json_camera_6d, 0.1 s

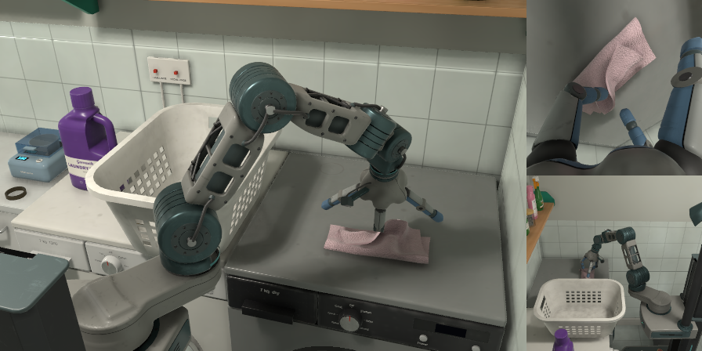R 267 89 1255, 12 62 78, 21 -78 58, 36, tips 0 -28 158, 124 0 138, 0 27 157, -124 0 138. Camera 811, -3 -86 -51
{"arm": {"position": [0.267, 0.089, 1.255], "rotation": [-0.969, -0.096, 0.226, 0.214, -0.783, 0.585], "gripper": 0.036, "thumb": [0.000, -0.028, 0.158], "index": [0.124, 0.000, 0.138], "middle": [0.000, 0.027, 0.157], "ring": [-0.124, 0.000, 0.138]}}

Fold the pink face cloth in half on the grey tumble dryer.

{"arm": {"position": [0.248, 0.096, 1.245], "rotation": [-0.991, -0.061, 0.121, 0.116, -0.845, 0.522], "gripper": 0.036, "thumb": [0.000, -0.028, 0.157], "index": [0.124, 0.000, 0.138], "middle": [0.000, 0.027, 0.157], "ring": [-0.124, 0.000, 0.138]}}
